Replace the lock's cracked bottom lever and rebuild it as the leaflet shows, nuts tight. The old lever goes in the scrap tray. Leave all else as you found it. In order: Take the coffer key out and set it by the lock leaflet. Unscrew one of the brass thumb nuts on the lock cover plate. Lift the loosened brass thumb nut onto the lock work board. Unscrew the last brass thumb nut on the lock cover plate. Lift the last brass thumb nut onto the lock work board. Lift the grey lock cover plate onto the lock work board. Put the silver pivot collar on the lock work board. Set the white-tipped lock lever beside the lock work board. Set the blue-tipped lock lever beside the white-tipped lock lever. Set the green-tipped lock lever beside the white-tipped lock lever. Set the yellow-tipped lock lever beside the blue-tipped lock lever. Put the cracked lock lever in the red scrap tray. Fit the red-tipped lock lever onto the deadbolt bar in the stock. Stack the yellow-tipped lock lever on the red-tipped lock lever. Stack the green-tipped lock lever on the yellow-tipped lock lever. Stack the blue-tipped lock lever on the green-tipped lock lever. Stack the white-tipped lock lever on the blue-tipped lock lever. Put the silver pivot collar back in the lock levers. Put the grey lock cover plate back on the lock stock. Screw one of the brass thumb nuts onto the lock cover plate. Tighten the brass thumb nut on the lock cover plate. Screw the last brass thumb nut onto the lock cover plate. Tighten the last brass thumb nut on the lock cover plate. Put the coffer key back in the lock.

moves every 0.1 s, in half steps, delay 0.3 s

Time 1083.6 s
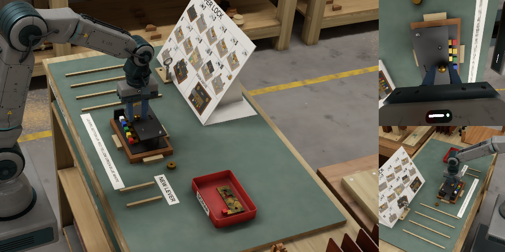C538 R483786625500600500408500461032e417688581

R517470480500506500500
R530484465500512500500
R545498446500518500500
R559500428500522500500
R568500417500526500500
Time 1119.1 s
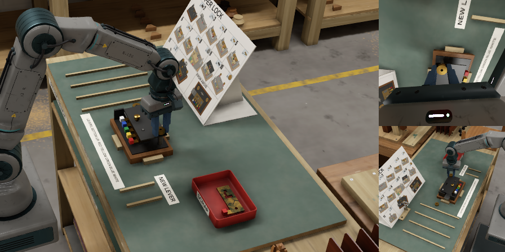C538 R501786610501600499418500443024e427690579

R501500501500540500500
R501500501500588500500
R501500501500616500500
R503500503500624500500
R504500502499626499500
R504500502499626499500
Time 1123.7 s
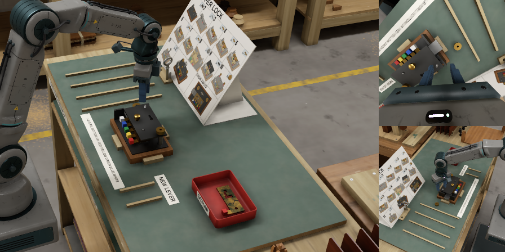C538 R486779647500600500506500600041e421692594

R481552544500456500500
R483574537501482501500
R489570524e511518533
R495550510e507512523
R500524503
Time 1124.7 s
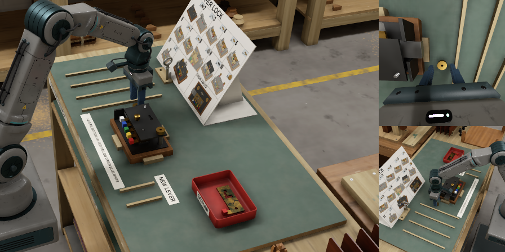C538 R481797661499600500449500586041e428697604

R501514499
R501526499501500499500
R501528499
R500516500499500499475
hold
R500502500500500500500
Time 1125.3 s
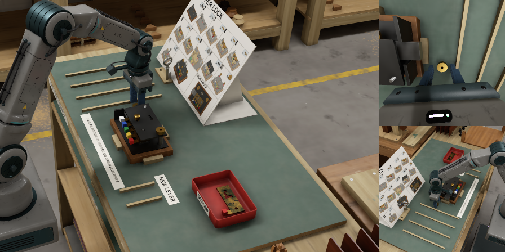C538 R481801661500600500449500586041e428698605

hold
R500498500
R499488501
R500470500
R500442500
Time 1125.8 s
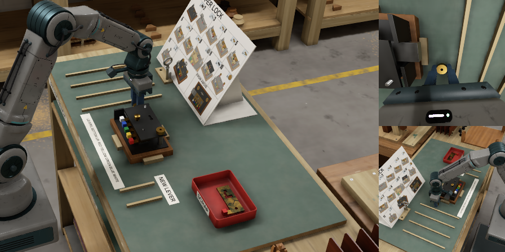C538 R481802661500600500449500586024e429698606

R501422499
R502414493
R505422488500494500500
R507444481500466500500
R508466476500436500500
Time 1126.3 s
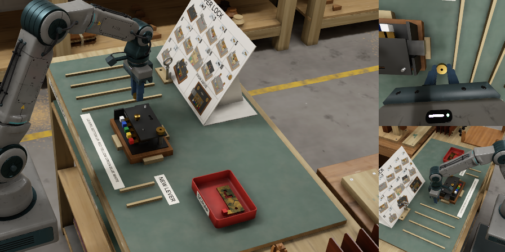C538 R481789661500600500449500586024e426696602

R511482471500418500500
R513490469500414500500
R513496467499414501500
R512498465499416501500
R512500468500422500500
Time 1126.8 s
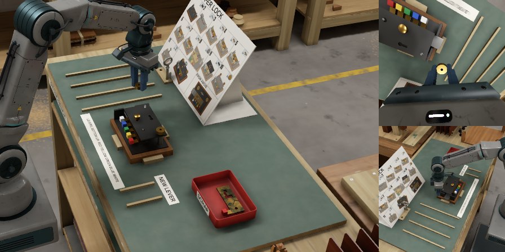C538 R483778655501600501416500555024e424693596

R510500472500428500500
R510502475500428500500
R508506476500430500500
R507514481500452500500
R503520489
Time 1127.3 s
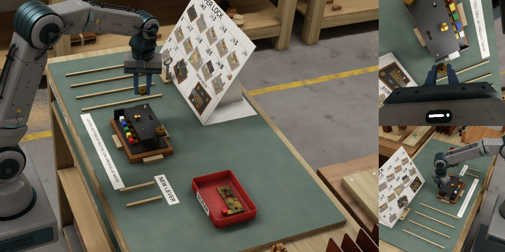C538 R485778647500600500401500488024e424692591

R502516496
hold
hold
hold
R502500496
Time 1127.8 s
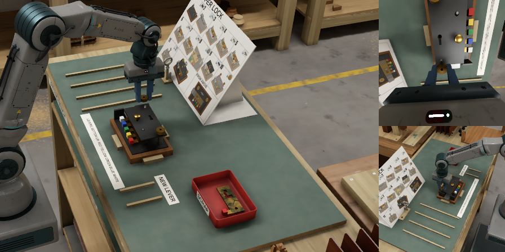C538 R487782644500600499408500461024e425692589

R503500492503500500500
R505500490504500499500
R505500490
R503502492501500499500
R503502492
R503504494
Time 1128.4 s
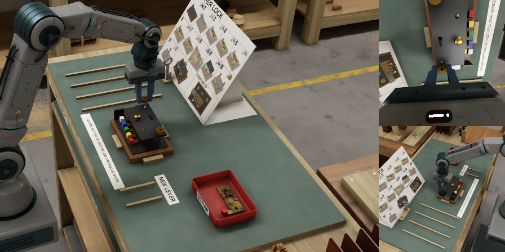C538 R487782642500600501408501461024e425691588

R502506496
R501508499
R500508500
R500508500
R499508499
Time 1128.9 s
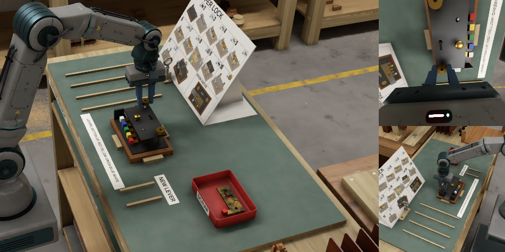C538 R488783641501600502408502461024e425691587

R499508499
hold
hold
R500502500500546500500
R500502500499594501500
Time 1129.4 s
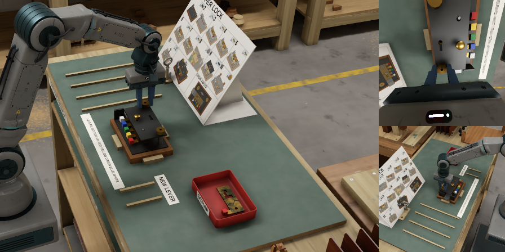C538 R488785641501600502408502461024e425691588

R501502501500618503500
R503502500501618501500
R503502500501618501500
R503502500501620501500
R503502500503620503500
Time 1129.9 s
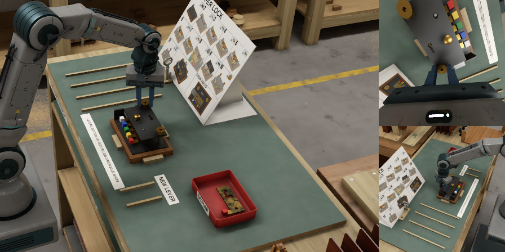C538 R488785641502600501401501512024e424691589

R504502499503620503500
R504502499503618503500
R504502499501618501500
R503502497501620501500
R503502497501620501500
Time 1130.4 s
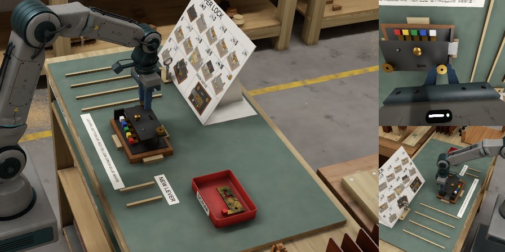C538 R488785641502600501471499596024e422691592

R503502497501620501500
R503502497501618501500
R502502496501618501500
R502502496501620501500
R502502496501620501500
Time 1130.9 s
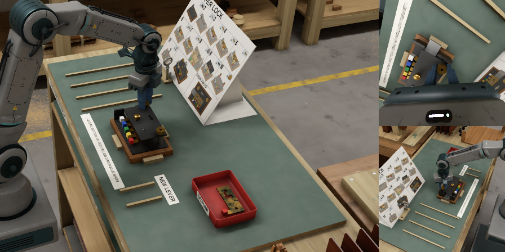C538 R488785641501600501561499579024e421691594

R502502496501620501500
R502504496501618501500
R500504497501612501500
R500504497499572501500
R500502497499530501500
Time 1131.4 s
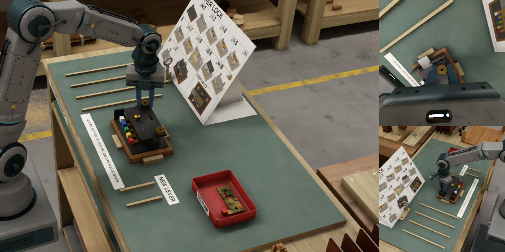C538 R488785641501600502599499486024e419692597

hold
hold
R500500500500500500500
hold
hold
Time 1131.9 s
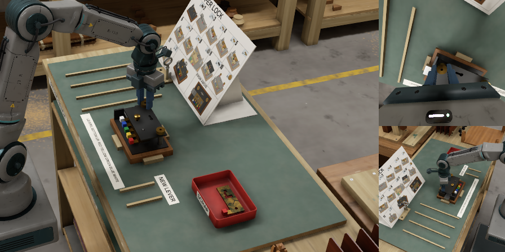C538 R488785641502600502578500438024e417692598

hold
R501500499500500500511
hold
R500500500500496500500
R500500500500460500500
R501502499500412500500
R503502497499384499500
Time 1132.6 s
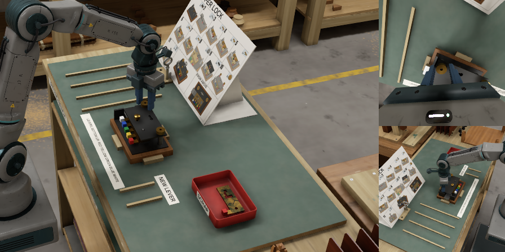C538 R488785641502600502578500437035e417692598

R501502499499376499500
R500500500499376499500
R500500500500376500500
R501500501500376500500
R501500501500376497500
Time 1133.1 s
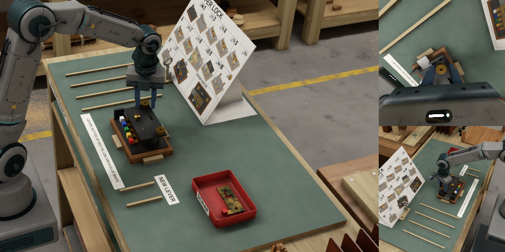C538 R488785641502600501600498506035e419692596

R500500500500374497500
R499498499499374499500
R499498501499376499500
R500500503499376499500
R499500501499376499500
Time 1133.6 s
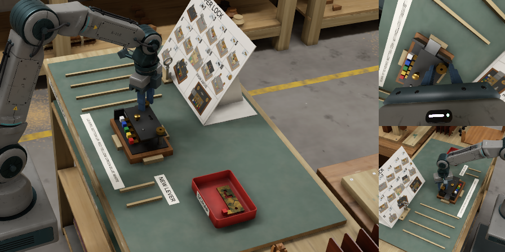C538 R488785641502600502539498592035e422691593

R500500500499376499500
R500500500500376500500
R499500499500376500500
R499500499500376497500
R499500499500376497500
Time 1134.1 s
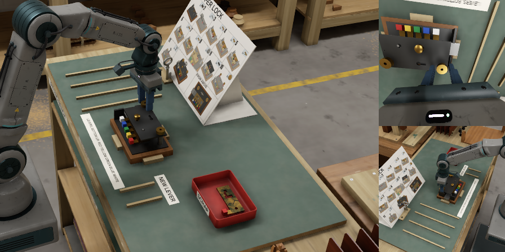C538 R488785641502600501435500576035e424691591

R500500500499376499500
R500500500499376499500
R499500499500376497500
R499498499500376497500
R500498497499376499500
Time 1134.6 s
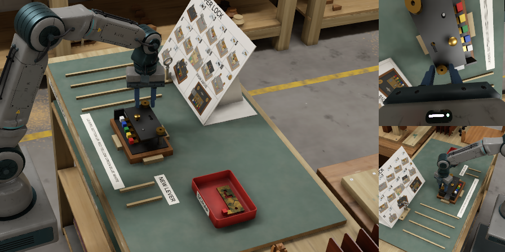C538 R488785641501600502403501477035e426691588

R500500500499376499500
R501500499499374499500
R500500500499378499500
R501500499500416500500
R500500500501462499481
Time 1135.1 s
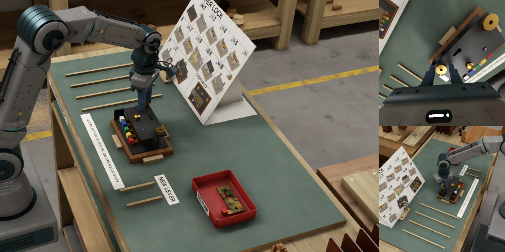C538 R488785641501600501477502403035e428692585

hold
R500500500500500500500
R500500497
R500500497500504500500
R500500497500542500500
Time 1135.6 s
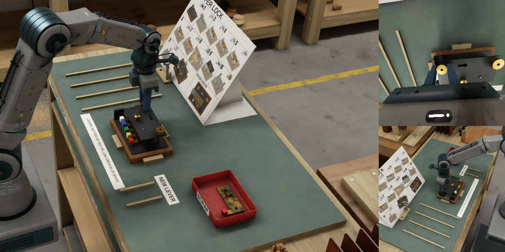C538 R488785641502600502538501407026e430692583

R500500497500588503500
R499500499500618503500
R499500499501626501500
R500500500501626501500
R500500500501626501500
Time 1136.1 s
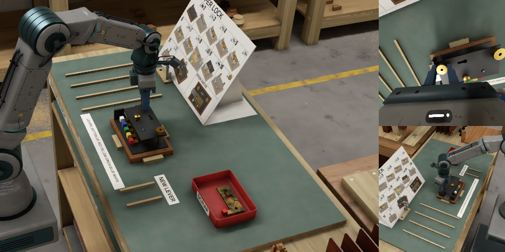C538 R488785641501600502510502400025e429692584

R500500500501626501500
R500500500501626501500
R500500500503624503500
R501500499503624503500
R501500499501624501500
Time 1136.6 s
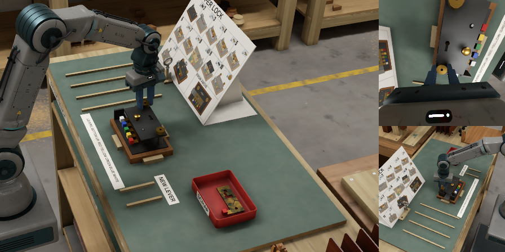C538 R488785641502600501415502447025e426691587

R503500500500624503500
R503500500500626503500
R503502500500626503500
R503502500501624501500
R503502500501624501500
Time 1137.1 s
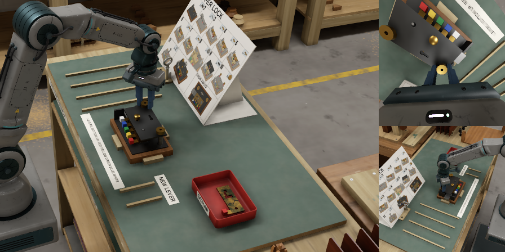C538 R488785641502600502415501552025e424691590

R503502497503624503500
R503502497504624502500
R503502497503626500500
R503502497501626501500
R503502497501624501500
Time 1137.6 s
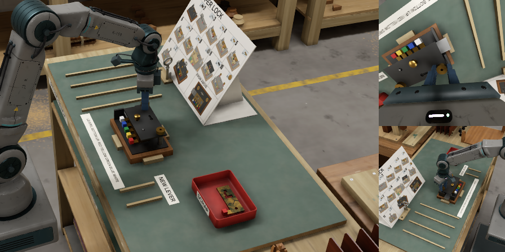C538 R488785641501600501509499600025e422691593

R503502497501624501500
R503502497500624500500
R500502497499626501500
R500502497500626503500
R500502497500622503500
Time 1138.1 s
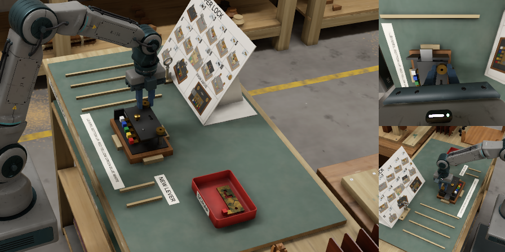C538 R488785641501600502593498537025e420692595

R500502497500584500500
R500502497500538500500
hold
R502502496499500501500
hold
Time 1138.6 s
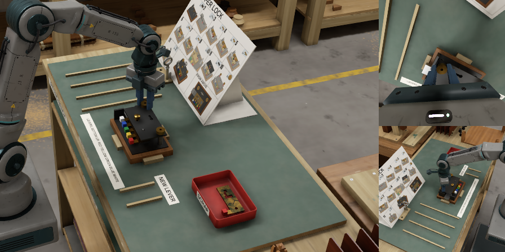C538 R488785641502600502580500440025e418692598

hold
R501500499500500500500
hold
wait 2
R500500500500500500500
hold
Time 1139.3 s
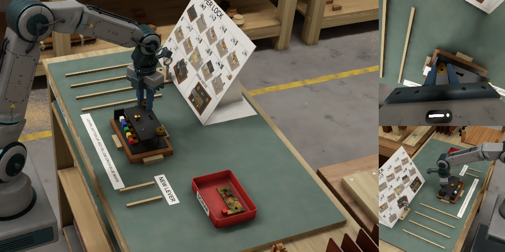C538 R488785641502600502577500437025e418692598

hold
hold
hold
R501500499500500500510
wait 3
R500500500500476500500
R501500499499428499500
R501500499499390499500
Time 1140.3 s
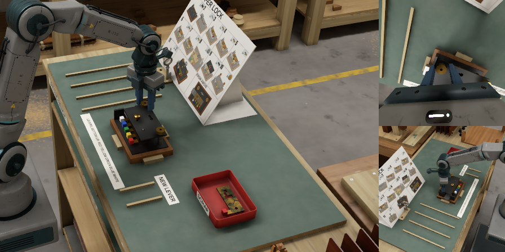C538 R488785641502600502577500436035e418692598

R501500499499378499500
R501500499499376499500
R501500499499376499500
R500500500500376500500
R501500501500376500500
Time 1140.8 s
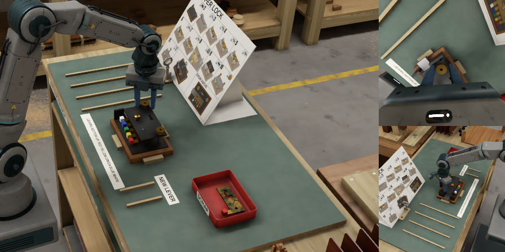C538 R488785641501600502600499496035e419692596

R501500501500376497500
R499500501500376497500
R499500501499376499500
R500500500499374499500
R500500500499374499500
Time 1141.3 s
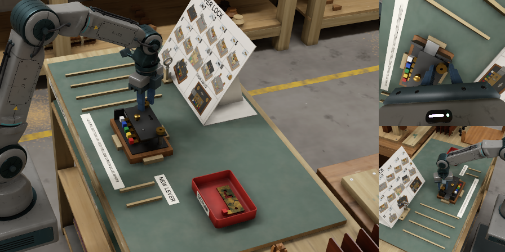C538 R489785641501600502548498588035e422691593

R499500499499376499500
R499500501499376499500
R499500501499376499500
R500498500499376499500
R499500499500376500500
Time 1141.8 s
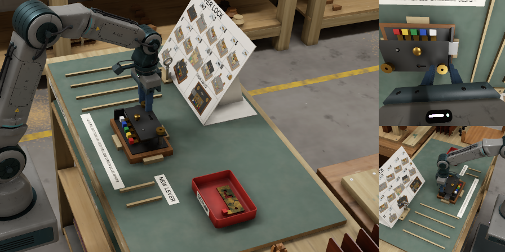C538 R488785641501600502443500582035e424691590

R499500499500376500500
R499500499500376497500
R500500500500376497500
R500500500500376497500
R501500499499376499500
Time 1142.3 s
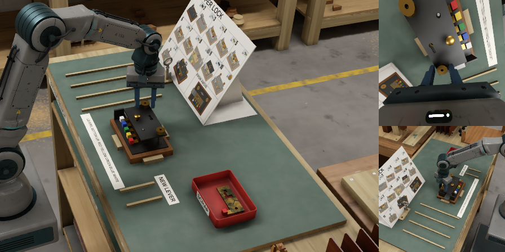C538 R488785641501600502403501475035e427691587

R500500497499376499500
R500500497499376499500
R500500500500376497500
R500498500500398497500
R500498500500444500500
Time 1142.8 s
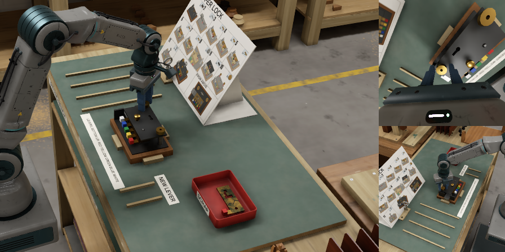C538 R488786641501600501479502402035e429692584

R501500499500482500481
hold
hold
R500500497
R500500497500524500500
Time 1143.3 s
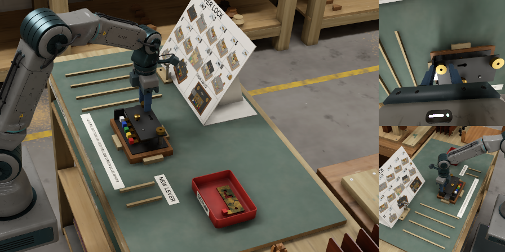C538 R488785641501600502537501407030e430692582

R500500497499570501500
R499500499500608503500
R499500499501624501500
R499500499501626501500
R500500500501624501500
